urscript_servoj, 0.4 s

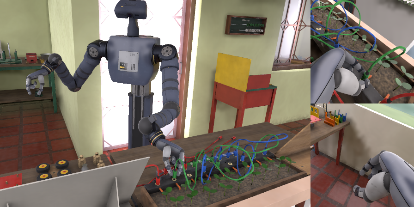R joints -11 37 32 140 30 -89 51, 419 -413 214, 36 16 -92, 74 -65 17, 15, tips 15 25 124, 15 68 126, 6 43 74, -10 40 66, -21 39 59. L joints 34 15 -13 69 -37 -76 136, 698 426 96, 76 25 -60, 31 -95 0, 2, tips 15 -34 124, 16 -57 126, 7 -45 63, -10 -42 56, -22 -42 51. Torso joints 719. Base. Camera 1451 557 611, -91 -26 -32, -29 96 4
servoj([-0.1967, 0.6392, 0.5574, 2.4403, 0.5318, -1.5459, 0.8891]) # right
rq_move(214) # right
set_thumb([0.015, 0.025, 0.124]) # right
set_index([0.015, 0.068, 0.126]) # right
set_middle([0.006, 0.043, 0.074]) # right
set_ring([-0.010, 0.040, 0.066]) # right
set_little([-0.021, 0.039, 0.059]) # right
servoj([0.5989, 0.2564, -0.2325, 1.1960, -0.6502, -1.3296, 2.3746]) # left
rq_move(249) # left
set_thumb([0.015, -0.034, 0.124]) # left
set_index([0.016, -0.057, 0.126]) # left
set_middle([0.007, -0.045, 0.063]) # left
set_ring([-0.010, -0.042, 0.056]) # left
set_little([-0.022, -0.042, 0.051]) # left
set_torso([0.719])
set_base([0.000, 0.000, 0.0000])

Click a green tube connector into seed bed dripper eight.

servoj([-0.1930, 0.6411, 0.5519, 2.4385, 0.5292, -1.5472, 0.8912]) # right
rq_move(215) # right
set_ring([-0.010, 0.041, 0.065]) # right
servoj([0.6007, 0.2516, -0.2396, 1.1645, -0.6636, -1.3161, 2.3898]) # left
rq_move(255) # left
set_thumb([0.017, -0.049, 0.119]) # left
set_index([0.018, -0.043, 0.120]) # left
set_base([0.000, 0.000, 0.0001])
